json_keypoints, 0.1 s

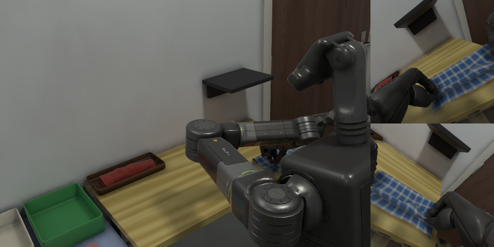R 407 -362 33, 20 10 -97, 98 -2 20, 0, tips 13 39 125, 24 46 124, 6 51 125, -10 43 56, -22 42 51. L 406 -170 33, 20 -10 -98, -98 -2 -19, 0, tips 16 -39 125, 24 -48 125, 6 -49 125, -10 -43 56, -22 -42 51. Base. Camera -319 650 672, 76 -50 -41, -58 -81 -8
{"right": {"points": [382.8, -374.5, 150.4, 397.0, -362.0, 31.4, 416.6, -362.5, 35.4], "thumb": [13.5, 38.5, 124.9], "index": [23.9, 46.2, 124.3], "middle": [5.7, 50.7, 125.0], "ring": [-10.0, 42.8, 55.9], "little": [-21.9, 41.6, 50.8]}, "left": {"points": [382.3, -158.0, 150.0, 395.9, -170.1, 31.0, 415.5, -169.7, 34.8], "thumb": [15.7, -38.6, 125.0], "index": [24.3, -48.4, 125.1], "middle": [6.3, -48.6, 124.9], "ring": [-10.5, -42.6, 55.7], "little": [-21.8, -41.7, 51.1]}, "base": [0.0, 0.0, 0.000]}

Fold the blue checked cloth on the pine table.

{"right": {"points": [411.7, -373.9, 178.4, 418.4, -362.1, 58.7, 438.2, -362.3, 61.5], "thumb": [16.0, 54.9, 119.2], "index": [21.4, 40.5, 121.5], "middle": [5.8, 45.3, 121.7], "ring": [-10.2, 43.1, 55.8], "little": [-21.5, 41.6, 50.7]}, "left": {"points": [411.1, -158.1, 178.1, 417.2, -169.9, 58.4, 437.3, -169.5, 61.1], "thumb": [16.4, -54.5, 119.2], "index": [21.5, -40.9, 122.2], "middle": [5.2, -42.7, 121.5], "ring": [-10.7, -42.9, 55.3], "little": [-21.0, -40.8, 51.8]}, "base": [0.1, -0.1, 0.000]}
